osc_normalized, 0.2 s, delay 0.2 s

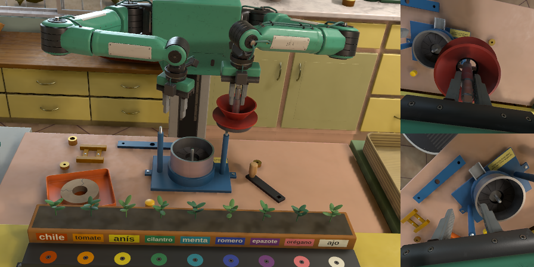R 498 -67 982, 1 0 -100, 47 88 1, 50. L 561 120 1068, -1 0 -100, 0 100 0, 22. Base. Camera 1823 -74 1791, -83 6 -56, 3 100 6

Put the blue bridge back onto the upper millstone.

[-0.123, -0.113, -0.051, 0.002, -0.003, -0.220, 0.10, 0.024, -0.264, -0.006, 0.000, 0.000, 0.000, 1.00, 0.000, 0.000, 0.000]
